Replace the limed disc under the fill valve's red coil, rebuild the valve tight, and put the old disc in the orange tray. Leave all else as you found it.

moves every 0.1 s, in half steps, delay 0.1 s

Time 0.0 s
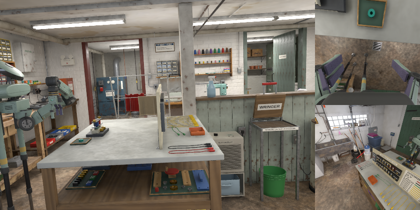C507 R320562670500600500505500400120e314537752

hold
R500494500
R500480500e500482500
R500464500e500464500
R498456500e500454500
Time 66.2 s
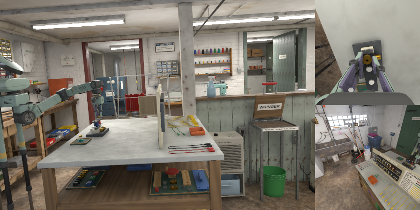C507 R377574739500600499600500491023e296531776

R498500500500392500500e497492496
R498500500500394500500
R500500500500392500500e500494498
R500500500500392500500e502504502
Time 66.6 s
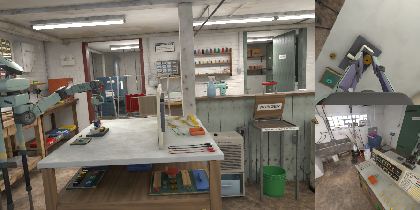C507 R376574740500600500576500565023e295528775

R500500500500392500500
R500500500500392500500e500500500
R500500500500392500500e502504502
R500500500500392500500e500500500
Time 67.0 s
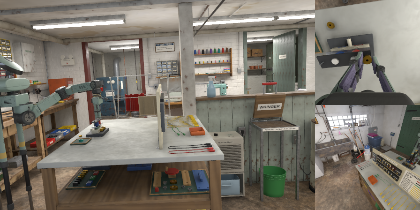C507 R376574740500600500507500600023e295528775

R500500500500390500500e502506502
R500500500500394500500
R500500500500390500500e500500500
R500500500500392500500e502504500
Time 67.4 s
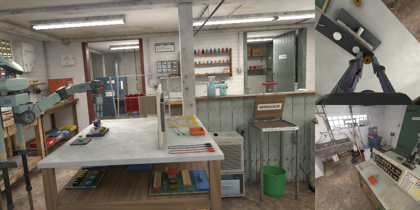C507 R376574740500600500432500574023e295528775

R502500500500392500500
R502500500500392500500e502502500
R502500500500390500500
R502500500500390500500e497490496
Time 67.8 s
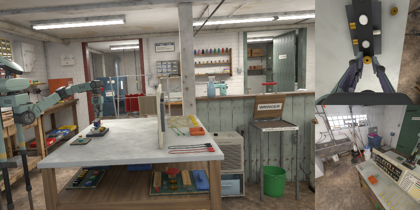C507 R376574739500600500400500502023e295528775

R502500500502392500500
R502500500502400500500
R502500502500438500500
R502500502500476500500
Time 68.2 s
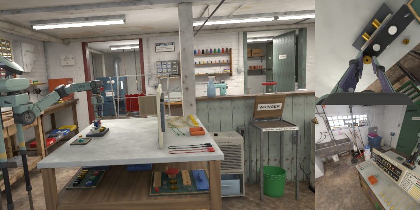C507 R376574739500600500425500434023e294524773

hold
hold
R500500500500500500500
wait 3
R500500502500506500510
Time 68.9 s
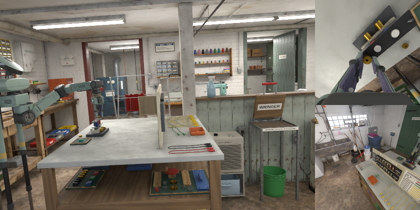C507 R376574739499600500428499430023e293523773

R502500502500520498507
R502500502500558498500
R500500500500596500500
R500500500500614502500
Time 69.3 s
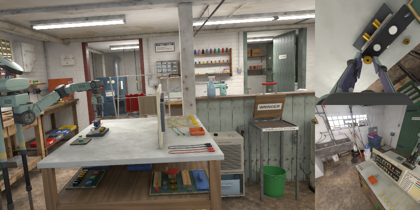C507 R377574740500600500416500446030e294525774

R500500500500618500500
R500502498500618500500
R500500498500618500500
R500500500500620500500
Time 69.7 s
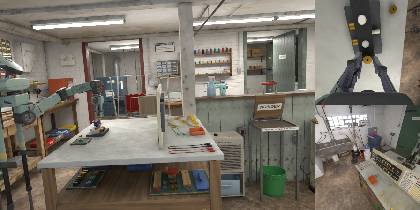C507 R376574740500600500404500528030e295530776

R500500500500620500500
R500500500500620500500
R500502500500618500500
R500500500500616500500
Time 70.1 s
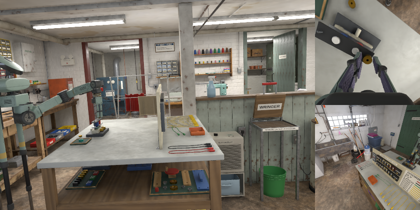C507 R376574739500600500461500592030e297535777

R500500500500616500500e502504500
R500500500500618500500
R500500500500620500500
R500500500500618500500e498494500
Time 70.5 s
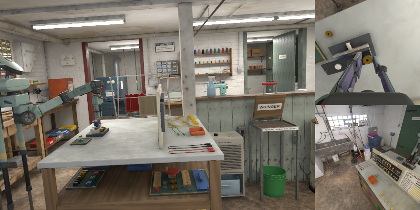C507 R376574739500600500545500589030e298538777

R500502500500618500500e494486499
R500500500500616500500
R500500500500618500500e502510502
R500500500500616500500e498494500
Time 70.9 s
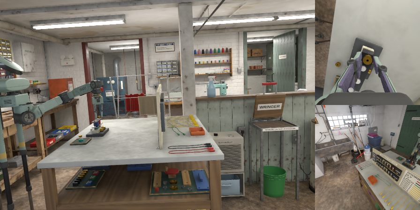C507 R376574739500600500598500522030e298538777

R500500500500616500500
R500498500500618500500e500508502
R500500500500620500500e496494501
R500502500500618500500
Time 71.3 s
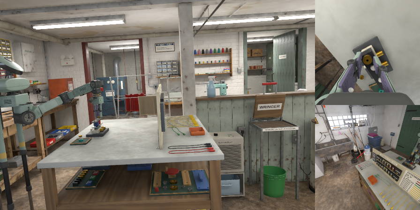C507 R376574739500600500579500439030e298538777

R500500500500616500500
R500500500500618500500
R500500500500608500500
R500500500500570502500
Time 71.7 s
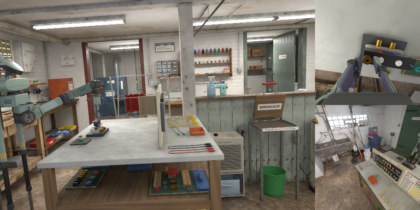C507 R376574739500600500504500400030e299540777

hold
R500500500500504500500
hold
R500500500500498500489
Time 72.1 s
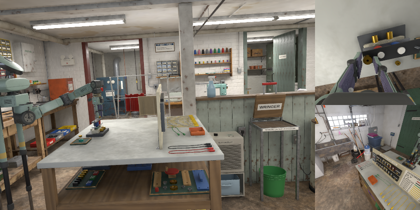C507 R376574739500600500473500404030e300541777

hold
R500500500500494500500
R500498500500486500500
R500498500500472500500
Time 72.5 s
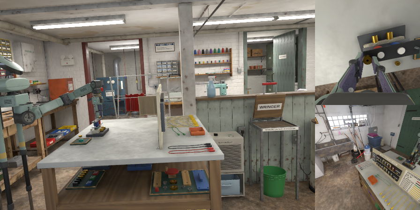C507 R376574739500600500475500403023e299541777

R500498500502440500495
R500498500502410500500
R500498500500394500500
R500498500500392500500e490474497
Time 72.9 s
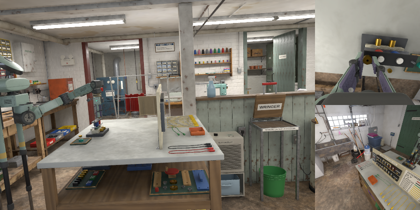C507 R376574739500600500516500401023e299539777

R500498500500392500500
R500498500500392500500
R500496500500390500500
R500496500502392500500
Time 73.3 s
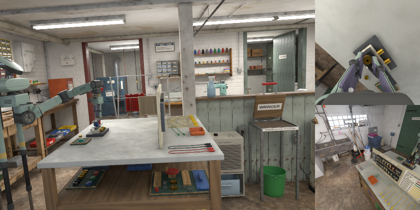C507 R376574739500600500582500443023e297534777

R500496500502392500500
R500496500500392500500
R500496500500390500500
R500496500500392500500e495486495
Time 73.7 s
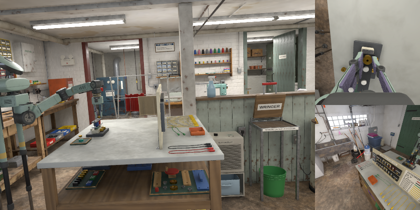C507 R376574739500600500598500520023e295530775

R500496500500394500500e498496498
R500494500500392500500e500496498
R500494500500390500500e502504502
R500494500502392500500
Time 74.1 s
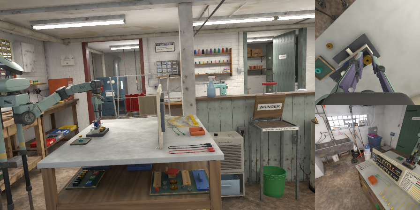C507 R376574739500600500553500585023e295528775

R500494500502392500500e500498498
R500494500502392498500e500500500
R500494500500392498500
R500494500500390500500e500500500
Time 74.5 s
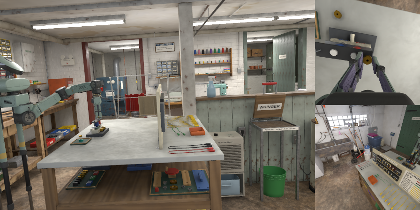C507 R376574739500600500477500597023e295528775

R500494502500392500500
R500494500500394500500e500494498
R500498500500392500500e502506502
R500502500500390500500
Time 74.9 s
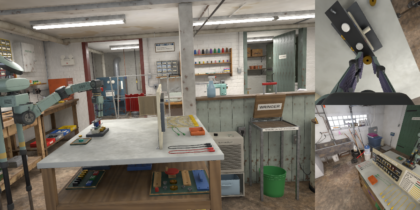C507 R376573739500600500414500550023e294527775

R500500500500392500500e502498498
R500498500500394500500e502502500
R500500500500392500500
R500500500500398500500
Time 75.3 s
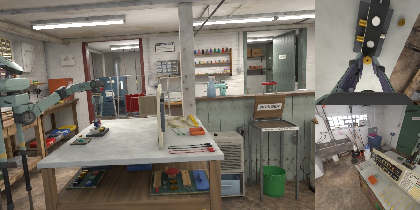C507 R376573739500600500404500473023e295527775

R500498500500436500500
R500500500500478500500
hold
hold
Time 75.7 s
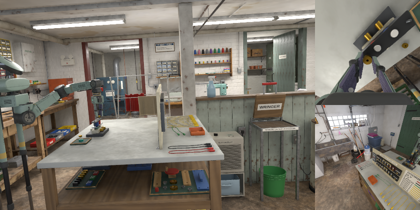C507 R376573739500600500428500431023e294524773

R498484500
R496470501500504500500
R488464500500520500500
R474470502500540500500e486502512
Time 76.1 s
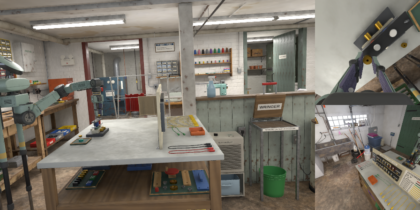C507 R376570740500600500427500432023e293523773

R450496503500564500500
R428526504500580502500
R412544504500586502500
R408550505498588502500
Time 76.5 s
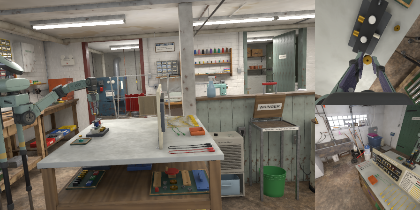C507 R366569740501600500405501469023e286525779

R416558503498590502500
R434566503500588502500
R460586501500588502500e486574532
R486598500500586502500
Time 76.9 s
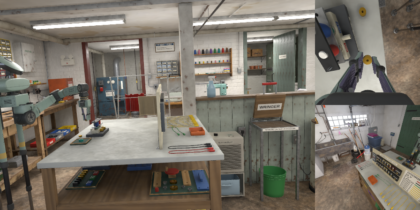C507 R349581741501600500406501533023e274536790

R498592498500588502500
R500570498500584500500
R498546500500568500500
R498524500500548500500
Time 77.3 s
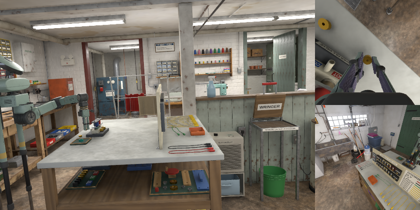C507 R347600740500600500444500583023e275551794

R500508500500526500500
hold
hold
R500500500500500500513
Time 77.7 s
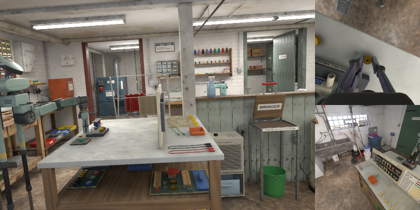C507 R347603740500600500464500593023e275553794

hold
hold
hold
hold
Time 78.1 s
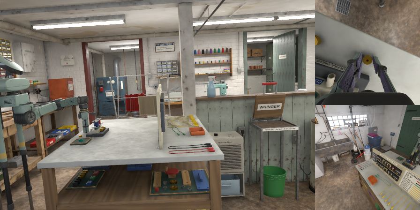C507 R347603740500600500465500594033e275553794

hold
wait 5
R500488500500500500519
R500474500
R500458500
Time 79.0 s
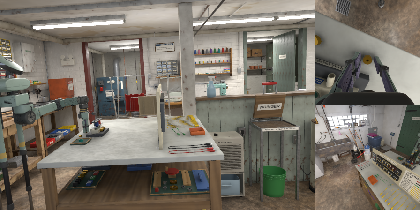C507 R347602741500600500464500593037e275553794

R500448500e495460495
R500442500e494442489
R500442500e494448489
R500442500
